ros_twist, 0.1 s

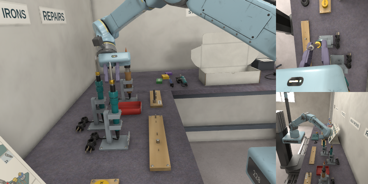R 547 -306 238, -8 63 -77, 99 14 1, 24. Base. Camera 411 347 404, 6 -95 -31, -100 -4 -7

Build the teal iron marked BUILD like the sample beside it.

twist: {linear: {x: -0.001, y: 0.019, z: -0.004}, angular: {x: -0.35, y: -0.13, z: 1.53}}
gripper: {position: 0.024}
cmd_vel: {linear: {x: 0.000, y: 0.000}, angular: {z: 0.00}}
